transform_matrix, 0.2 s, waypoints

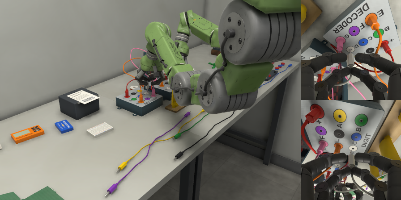R 622 -286 105, -2 48 -88, -98 -19 -8, 12, tips 18 -14 131, 18 14 130, -18 8 144, -18 -7 144. L 634 -137 104, 37 -21 -90, 62 79 7, 12, tips 18 14 131, 18 -14 130, -18 -7 144, -18 7 144. Base. Camera -97 711 560, 58 -69 -43, -76 -65 0
right matrix: 0.207 -0.978 -0.022 0.622 -0.856 -0.192 0.480 -0.286 -0.473 -0.081 -0.877 0.105; gripper: 0.012; thumb: 0.018 -0.014 0.131; index: 0.018 0.014 0.130; middle: -0.018 0.008 0.144; ring: -0.018 -0.007 0.144
left matrix: -0.696 0.615 0.371 0.634 0.581 0.785 -0.212 -0.137 -0.422 0.068 -0.904 0.104; gripper: 0.012; thumb: 0.018 0.014 0.131; index: 0.018 -0.014 0.130; middle: -0.018 -0.007 0.144; ring: -0.018 0.007 0.144
base: 0.000 0.000 0.000

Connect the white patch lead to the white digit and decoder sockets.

right matrix: 0.207 -0.978 -0.022 0.621 -0.856 -0.192 0.480 -0.284 -0.473 -0.080 -0.877 0.115; index: 0.018 0.014 0.131; middle: -0.018 -0.001 0.141; ring: -0.018 0.001 0.140
left matrix: -0.696 0.615 0.371 0.634 0.581 0.786 -0.212 -0.137 -0.422 0.068 -0.904 0.115; gripper: 0.013; thumb: 0.018 0.014 0.130; middle: -0.018 0.001 0.141; ring: -0.018 -0.001 0.140
